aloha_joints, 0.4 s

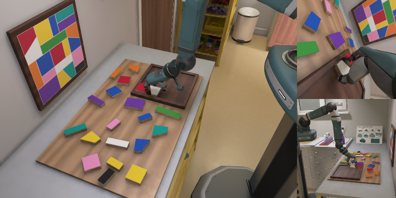R joints 28 62 116 -40 -29, 502 -234 44, 0 -33 -94, 100 -8 3, 30, tips 15 16 124, 15 78 125, 6 44 72. Torso joints 763. Base. Camera 492 621 746, 3 -75 -66, -100 -5 0
[0.481, 1.076, 2.019, -0.696, -0.507, 0.31, 0.015, 0.016, 0.124, 0.015, 0.078, 0.125, 0.006, 0.044, 0.072, 0.763, 0.000, 0.000, 0.000]

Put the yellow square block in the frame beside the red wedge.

[0.485, 1.106, 2.075, -0.916, -0.395, 0.31, 0.015, 0.016, 0.124, 0.015, 0.077, 0.125, 0.006, 0.044, 0.074, 0.763, 0.000, 0.000, 0.000]
